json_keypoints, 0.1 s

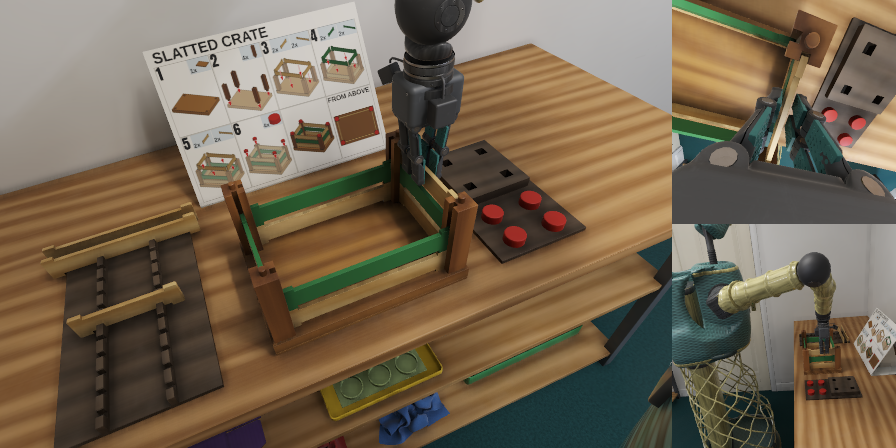R 573 -230 951, 0 0 -100, -26 -97 0, 16. Base. Camera 213 162 1361, 60 -37 -71, -60 -79 -9
{"arm": {"points": [572.7, -230.3, 1070.5, 577.7, -212.9, 950.5, 568.3, -247.9, 950.5]}, "base": [0.0, 0.0, 0.000]}

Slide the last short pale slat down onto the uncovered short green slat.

{"arm": {"points": [572.8, -229.7, 1070.2, 577.9, -212.4, 950.2, 568.6, -247.4, 950.2]}, "base": [0.1, 0.0, 0.000]}
